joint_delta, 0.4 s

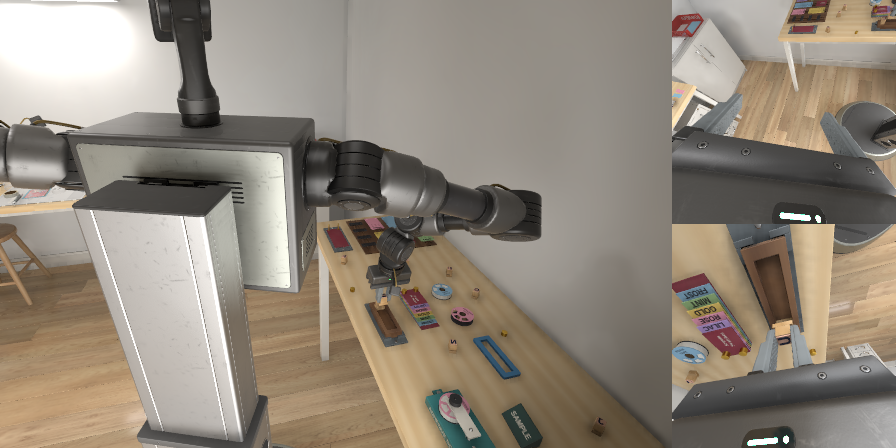R joints 48 65 -87 133 -58 -44 119, 325 -331 879, 23 9 -97, -38 93 0, 19. L joints 66 126 -72 128 -29 35 -134, 309 497 1218, 60 -52 -61, -80 -47 -39, 110. Torso joints 850. Base. Camera -548 -306 1561, 88 12 -46, 13 -99 1

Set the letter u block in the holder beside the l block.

R483497501483525495472481 L500500500501500500500500 B500500500
